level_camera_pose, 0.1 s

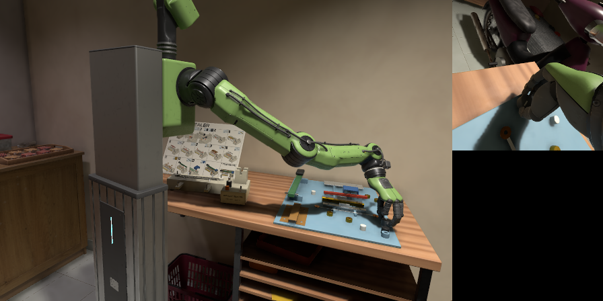R 541 382 852, 0 100 0, 22 0 -97, 24, tips 15 27 124, 24 66 125, 6 66 125, -10 41 58. Base. Camera 1235, 1 20 98, 100 -4 0
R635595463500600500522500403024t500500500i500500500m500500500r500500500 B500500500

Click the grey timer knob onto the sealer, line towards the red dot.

R635591463500600500522500403009t501507499i500496499m500496499r500500499
